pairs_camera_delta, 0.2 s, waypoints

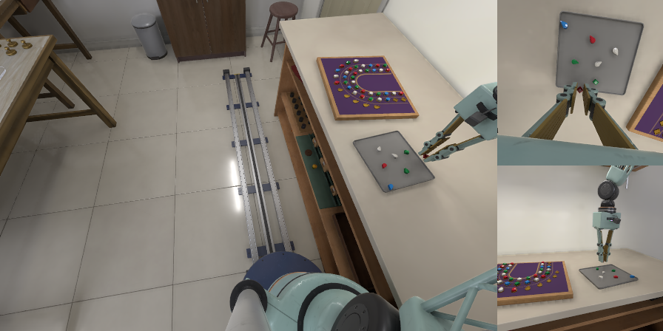R 614 -41 660, 1 47 88, -25 -85 46, 15. Base. Camera 625, 0 -47 -88

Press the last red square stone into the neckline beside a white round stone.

position x=+2 y=-50 z=+14 rotation rx=+0.0 ry=+0.9 rz=+1.8 grip=-15 | base forward=+0 left=+0 turn_left=+0.0
